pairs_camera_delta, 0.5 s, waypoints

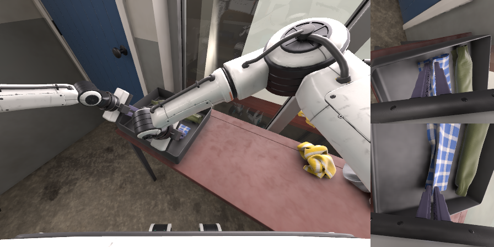R -17 50 542, 29 19 94, 43 -90 5, 7. L -226 -44 625, 30 19 94, 43 -90 4, 12. Base. Head 0 49. Camera 1276, 0 -66 -75

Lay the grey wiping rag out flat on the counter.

R: position x=+1 y=-2 z=+1 grip=+9 | L: position x=+1 y=-2 z=+0 rotation rx=+0.1 ry=+0.0 rz=+0.0 grip=+5 | base forward=+0 left=+0 turn_left=+0.0
